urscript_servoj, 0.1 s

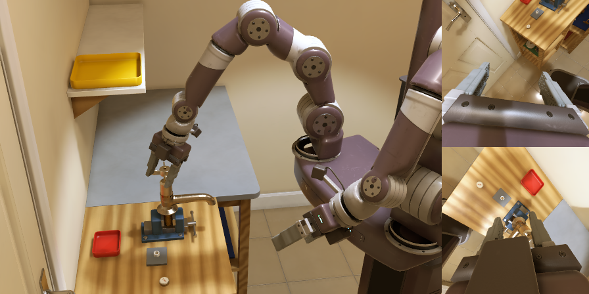R joints 21 15 27 106 1 12 -59, 455 -340 1057, 32 -12 -94, 54 -79 28, 52. L joints 14 -19 25 145 84 36 13, 321 118 1150, 46 -49 -74, -89 -29 -36, 94. Torso joints 810. Base. Camera 809 804 1871, -36 -77 -52, -91 42 0
servoj([0.3683, 0.2640, 0.4793, 1.8431, 0.0245, 0.2096, -1.0220]) # right
rq_move(115) # right
servoj([0.2416, -0.3293, 0.4432, 2.5261, 1.4582, 0.6292, 0.2195]) # left
rq_move(0) # left
set_torso([0.810])
set_base([0.000, 0.000, 0.0000])

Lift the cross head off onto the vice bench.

servoj([0.4761, 0.2974, 0.4384, 1.7935, -0.0123, 0.3464, -1.0109]) # right
servoj([0.2400, -0.3294, 0.4431, 2.5260, 1.4593, 0.6273, 0.2200]) # left
set_base([0.000, 0.000, 0.0001])
